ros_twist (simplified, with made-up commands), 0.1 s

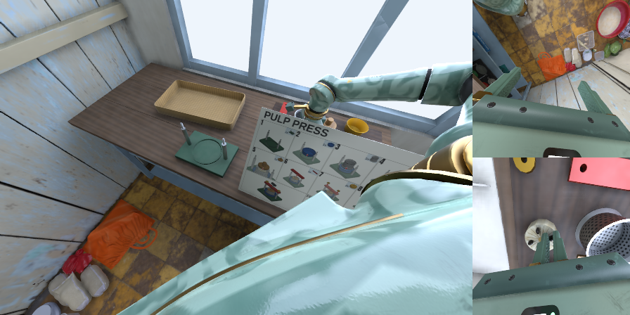R 394 -465 51, 0 0 -100, 85 -52 -1, 9. L 326 553 330, 0 0 -100, 0 100 0, 110. Base. Head -28 58. Camera 153 -33 555, 47 -25 -85, -47 -88 0

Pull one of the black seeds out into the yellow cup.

right_twist: {linear: {x: 0.005, y: 0.002, z: 0.001}, angular: {x: -0.23, y: 0.13, z: 0.00}}
right_gripper: {position: 0.008}
left_twist: {linear: {x: 0.000, y: 0.000, z: 0.000}, angular: {x: 0.00, y: 0.00, z: 0.00}}
left_gripper: {position: 0.110}
cmd_vel: {linear: {x: 0.000, y: 0.000}, angular: {z: 0.00}}
head: {pan: 0.00, tilt: 0.00}
